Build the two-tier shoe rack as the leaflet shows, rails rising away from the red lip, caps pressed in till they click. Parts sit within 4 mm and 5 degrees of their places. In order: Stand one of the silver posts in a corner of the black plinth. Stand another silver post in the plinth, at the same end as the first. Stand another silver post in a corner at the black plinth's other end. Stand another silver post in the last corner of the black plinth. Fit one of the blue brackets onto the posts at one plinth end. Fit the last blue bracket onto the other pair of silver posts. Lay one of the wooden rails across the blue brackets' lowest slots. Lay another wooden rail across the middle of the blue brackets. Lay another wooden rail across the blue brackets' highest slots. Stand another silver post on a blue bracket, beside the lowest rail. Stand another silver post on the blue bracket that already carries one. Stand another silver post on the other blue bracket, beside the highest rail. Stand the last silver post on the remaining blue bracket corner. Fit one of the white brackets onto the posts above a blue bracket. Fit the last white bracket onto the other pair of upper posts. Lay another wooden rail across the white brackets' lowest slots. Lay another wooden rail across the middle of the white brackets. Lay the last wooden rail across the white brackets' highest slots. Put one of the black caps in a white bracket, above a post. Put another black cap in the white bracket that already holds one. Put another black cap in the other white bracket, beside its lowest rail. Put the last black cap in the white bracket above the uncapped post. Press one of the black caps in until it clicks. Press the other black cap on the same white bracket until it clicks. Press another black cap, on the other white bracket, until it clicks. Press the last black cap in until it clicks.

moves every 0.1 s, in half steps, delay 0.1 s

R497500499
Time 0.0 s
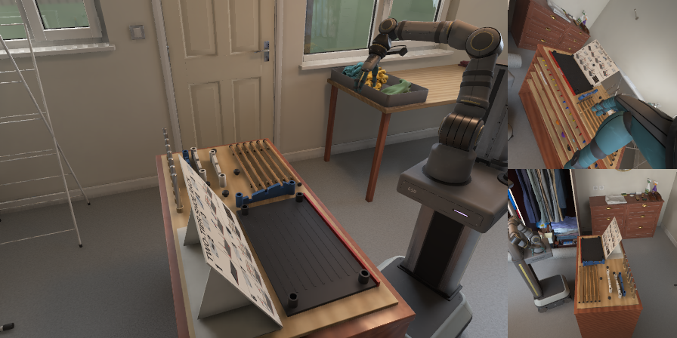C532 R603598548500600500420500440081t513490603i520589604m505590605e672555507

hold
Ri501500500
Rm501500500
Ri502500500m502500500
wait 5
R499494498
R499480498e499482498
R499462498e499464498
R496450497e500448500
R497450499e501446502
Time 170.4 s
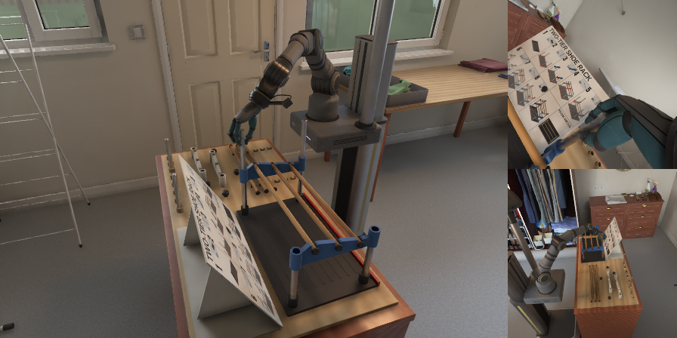C532 R489610462490599490416487448010t513530604i519554603m503552602e547558554

R499470503t500499500i500502500m500502500
R497450504t500498500i500503500m500503500
R489422510t500492500i500506501m500507501
R479406521500502500500t500486500i500510501m501511502
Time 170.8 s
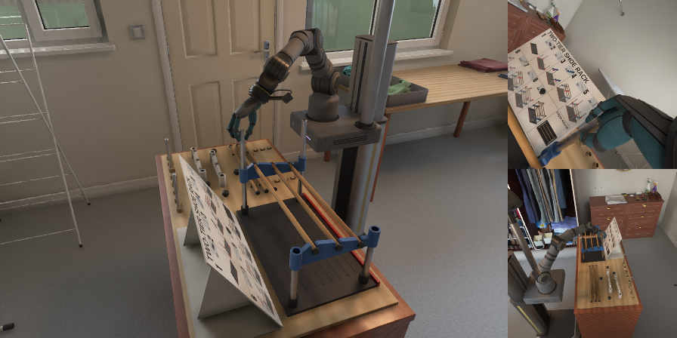C532 R488605462490599490416487448015t513528604i519557603m503555602e547558554

R451422546501504502500t500487501m502509503
R426456572499508503500i500504501m502505502
R405492592499508503500
R398514600499510503500t500498500
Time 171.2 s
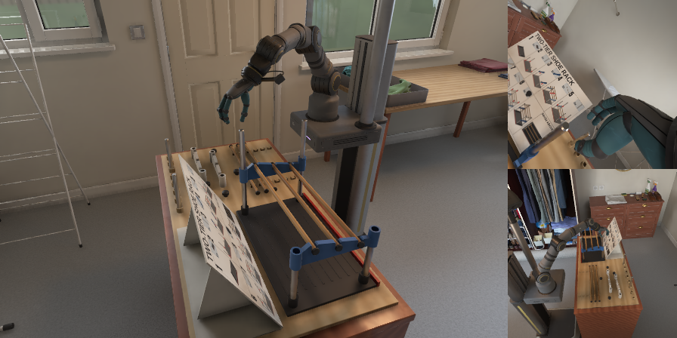C532 R481594469489599491415486450038t513515605i520566605m505565605e546556557

R396526601499510503500
R398534600502510504500
R398538600502510504500
R397542598502510504500m500501501
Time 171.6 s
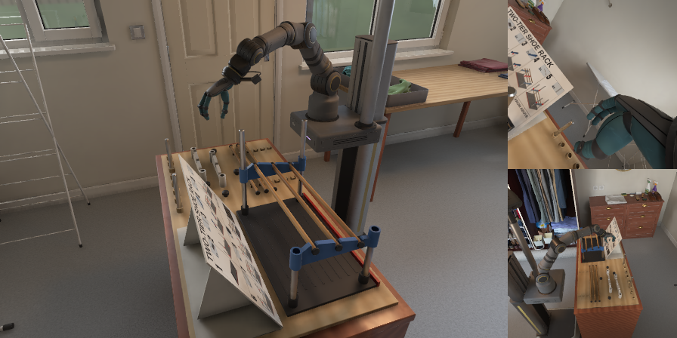C532 R465598485487599491412484454039t513514604i520565605m505565605e542554564

R398544597499510503500
R398548597499510503500
R398548597499510503500
R400550596499510503500
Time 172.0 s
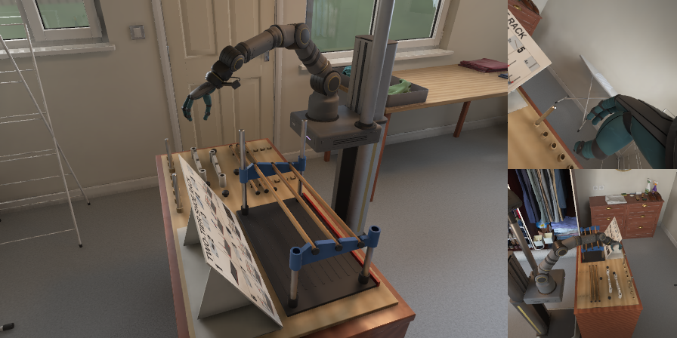C532 R449605500485599492410483459039t513514604i520565605m505566606e537555569

R400552596499510503500
R402554595500510504500
R402556595500510504500
R403558593500510504500
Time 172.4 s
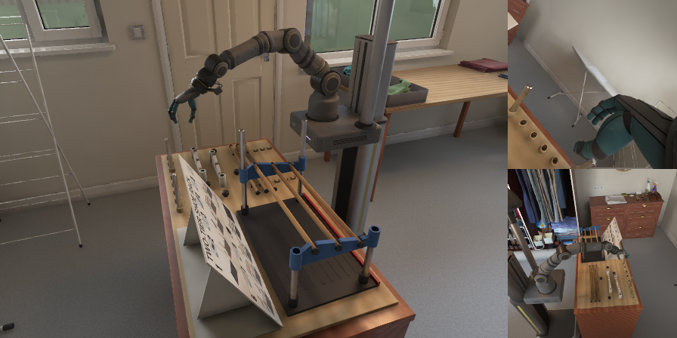C532 R433613515483598492409482464039t513514604i520565605m505566606e530560573

R405562592500510504500
R409564587499510503500
R424560576499508503500
R440552559499506503500
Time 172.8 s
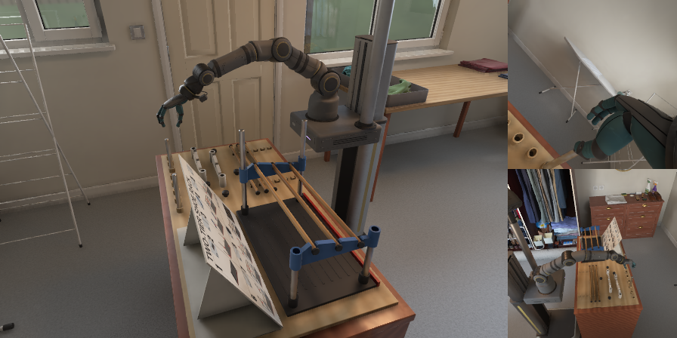C532 R418623529481598493407480469039t513514604i520565605m505566606e521568576

R461540539
R478528522501504502500
R490516512
R496508504
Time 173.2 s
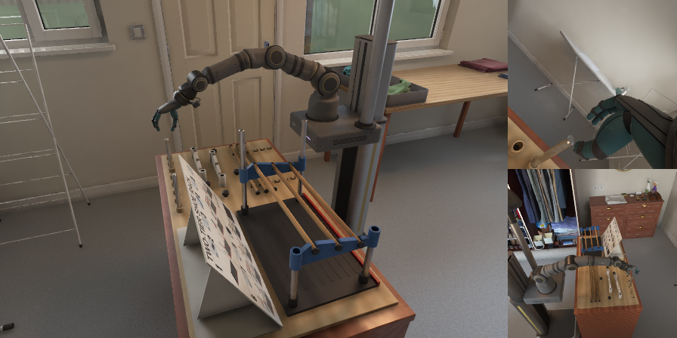C532 R412630535480598494407479471039t513514604i520565605m505566606e516576579

hold
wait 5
R502498499
hold
hold
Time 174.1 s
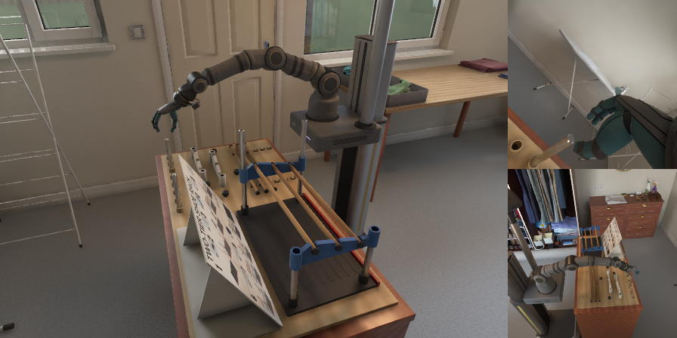C532 R412631535480598494406479471039t513514604i520565605m505566606e516576578

hold
hold
R501534497t500502500i500499500m500498499
R500568496t500506499i500497500m500496499
R500596496t500502500i501500500m500499500
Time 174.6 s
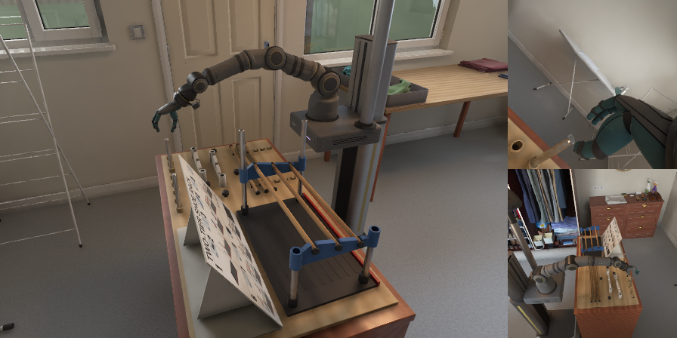C532 R412631535480598494406479472039t513514604i520565605m505566605e516576578

R499600498t500505500i500498500m500498500
R500584500t500498500i500499500m500500501
R501562502i500499500
R501536502
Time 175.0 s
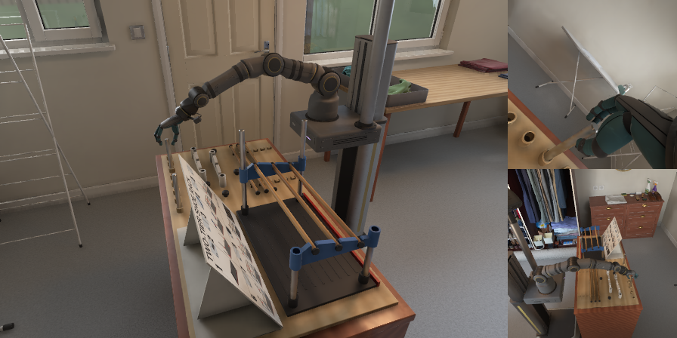C532 R412646534480598494406479471032t513518604i520563605m505563605e514582576

hold
Rm500500499
hold
hold
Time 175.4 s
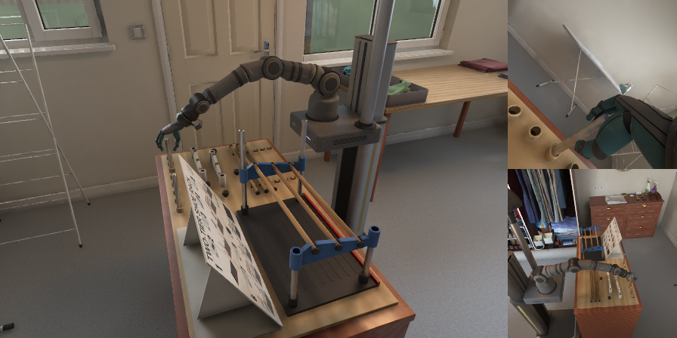C532 R412651534480598494406479471035t513515604i520563605m505563606e514584576

hold
R500498500t500505501i499498501m498497501
Rt500506500i499495499m498495498
Rt500508499i500495499m499495498
Rt500509499i500495499m500495498
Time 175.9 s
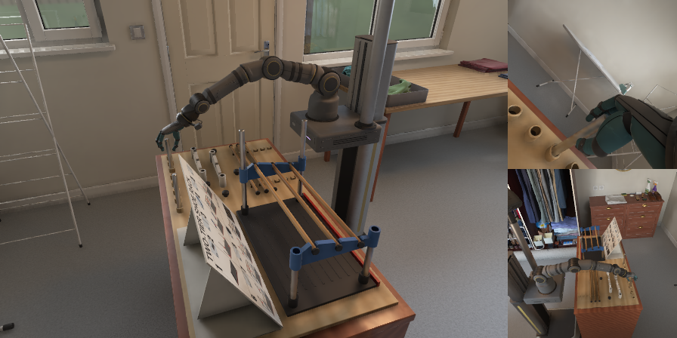C532 R412651534480598494406479472028t513520604i519560605m503560604e514585575

Rt501508499i500495499m500495498
Rt501508499i499495499m500495498
Rt501508499i499495499m500495498
Rt501507499i499495499m500495498
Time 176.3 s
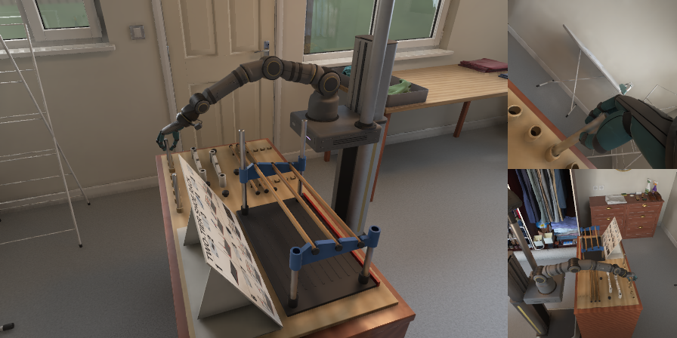C532 R412651534480598494406479471013t514529603i519554604m503554602e514585575

Rt501509498i500495499m500495498
Rt500509497i500495498
hold
hold
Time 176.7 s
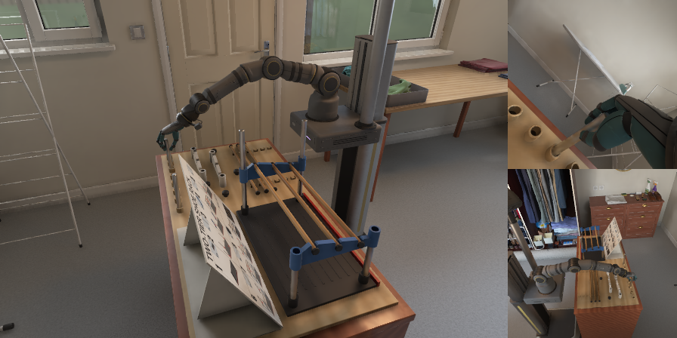C532 R412651534480598494406479471009t514531603i519553604m503552601e514585575

R501492502
R501484502
R501468502
R502452499
R509426491500498500500e511462513
